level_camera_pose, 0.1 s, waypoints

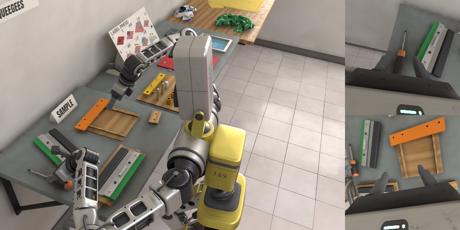R -198 838 1091, -41 91 3, 32 12 94, 80. L -377 942 794, -68 68 28, 38 0 93, 59. Base. Camera 1861, 3 63 77, 100 -5 0
R451710523459591503532512594080 L406736449432568528538500593059 B500500500

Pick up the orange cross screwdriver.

R451710523459591503532511594080 L406735448426560530538500593059
